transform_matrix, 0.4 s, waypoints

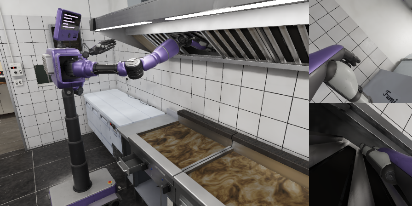R 1131 -732 1877, 77 -4 63, 64 3 -77, 52, tips 98 182 129, 46 251 169, 8 268 179, -31 254 171, -70 215 149. L 656 430 1795, 62 -77 15, -70 -63 -34, 168, tips 26 19 216, 37 -182 218, 7 -183 219, -22 -184 213, -49 -181 180. Camera -252 -1957 1845, 51 80 -32, 84 -55 -3
right matrix: -0.016 0.636 0.772 1.131 -0.999 0.028 -0.045 -0.732 -0.050 -0.771 0.634 1.877; gripper: 0.052; thumb: 0.098 0.182 0.129; index: 0.046 0.251 0.169; middle: 0.008 0.268 0.179; ring: -0.031 0.254 0.171; little: -0.070 0.215 0.149
left matrix: -0.355 -0.702 0.617 0.656 -0.100 -0.628 -0.772 0.430 0.929 -0.336 0.153 1.795; gripper: 0.168; thumb: 0.026 0.019 0.216; index: 0.037 -0.182 0.218; middle: 0.007 -0.183 0.219; ring: -0.022 -0.184 0.213; little: -0.049 -0.181 0.180

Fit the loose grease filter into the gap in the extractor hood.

right matrix: -0.017 0.663 0.748 1.119 -0.998 0.037 -0.056 -0.735 -0.065 -0.747 0.661 1.889; gripper: 0.053; thumb: 0.100 0.181 0.130; middle: 0.007 0.269 0.178; ring: -0.030 0.254 0.171; little: -0.070 0.213 0.151
left matrix: -0.358 -0.702 0.615 0.657 -0.098 -0.627 -0.773 0.430 0.929 -0.336 0.156 1.794
